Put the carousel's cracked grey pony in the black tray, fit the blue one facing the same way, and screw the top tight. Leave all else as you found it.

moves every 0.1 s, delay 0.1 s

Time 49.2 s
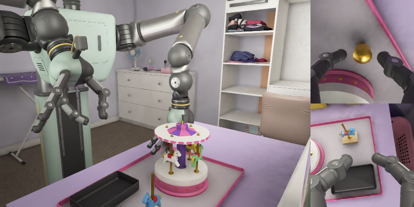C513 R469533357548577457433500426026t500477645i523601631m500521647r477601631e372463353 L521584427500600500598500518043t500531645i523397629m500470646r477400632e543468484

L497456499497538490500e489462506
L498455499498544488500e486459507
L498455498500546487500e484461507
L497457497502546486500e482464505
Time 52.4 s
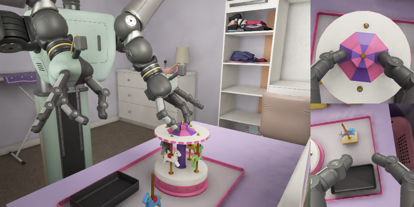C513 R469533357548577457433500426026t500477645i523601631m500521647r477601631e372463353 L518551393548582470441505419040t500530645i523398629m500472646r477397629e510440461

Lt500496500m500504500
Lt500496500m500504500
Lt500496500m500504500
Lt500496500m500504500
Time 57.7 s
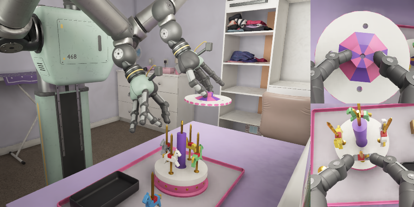C513 R507551401550576459439497421021t500479645i523600631m500518646r477600631e439450382 L542536428548582470441505420026t500523645i523413641m500479646r477423645e535436505

R503512498t500503499i500502499m500495499r500502499
R503511497t500500501i500504496m500503501r500504496
R501507498
hold
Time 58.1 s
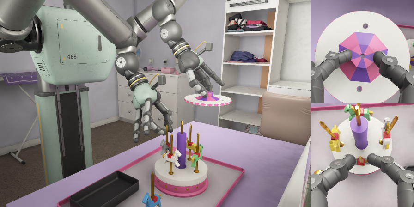C513 R509557400550577459439497421015t500482644i523600631m500514646r477600631e441455382 L542536428548582470441505420026t500523645i523413641m500479646r477423645e535436505

hold
Rt500502500m500499500
Rt500506500m500496501
Rm500496500
Rt500506500m500495500
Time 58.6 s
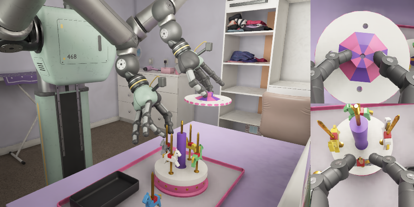C513 R509557400550576459439497421016t500483645i523602629m500516647r477602629e441455382 L542536428548582470441505420026t500523645i523413641m500479646r477423645e535436505

Rt500506500m500494500
Rt500506500
Rt500506500m500495500
Rt500502499m500498499
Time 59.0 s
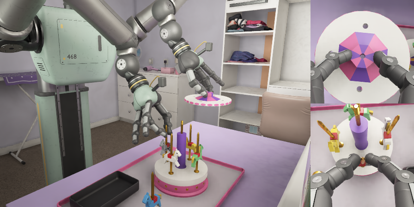C513 R509557400550576459439497421004t500489645i523602629m500511647r477602629e441455382 L542536428548582470441505420026t500523645i523413641m500479646r477423645e535436505

Rt500504498i500498502m500492497r500498502
Ri500496504m500492496r500496504
Rt500505498i500494505m500491497r500494505
R499496500i500494505m500492497r500494505
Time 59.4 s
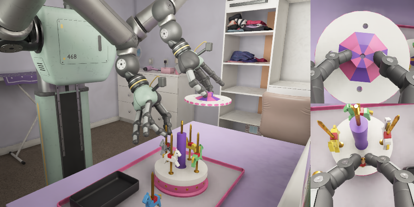C513 R509557400550576459439497421002t500490645i523601630m500510647r477601630e441455382 L542536428548582470441505420026t500523645i523413641m500479646r477423645e535436505

R499493501i500494505r500494505
R499494501i500494505r500494505
Ri500494504r500494504
Ri500498501r500498501
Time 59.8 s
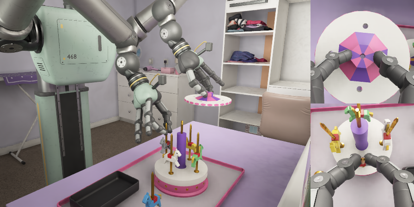C513 R509556400550576459439497421001t500490645i523595636m500509647r477595636e441454382 L542536428548582470441505420026t500523645i523413641m500479646r477423645e535436505

hold
R498497500t500506497i500498501m500490496r500498501
R498487500t500509496i500494503m500486494r500494503
R497478499501501500500i500493504r500493504
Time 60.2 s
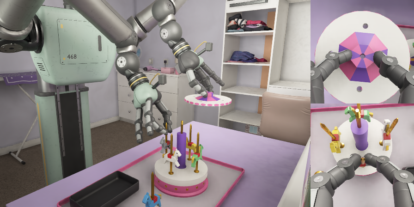C513 R509556400550576459439497421001t500490645i523591638m500509647r477591638e441454382 L542536428548582470441505420026t500523645i523413641m500479646r477423645e535436505

R491481495508509501500t500509496i500493504r500493504
R484488489515519501500i500493504r500493504
R478497485520527501500i500493503r500493503e479501481
R476503484521531502500
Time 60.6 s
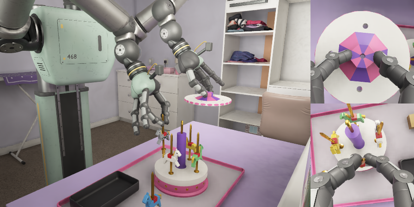C513 R505548397544581461429505430000t500491645i523583642m500509647r477583642e434450378 L542536428548582469441505420026t500523645i523413641m500479646r477423645e535436505

R476505485520533503500
R475505485519534504500e484510483
R475505485517535505500e486499491
R475506485515536507500e489499493
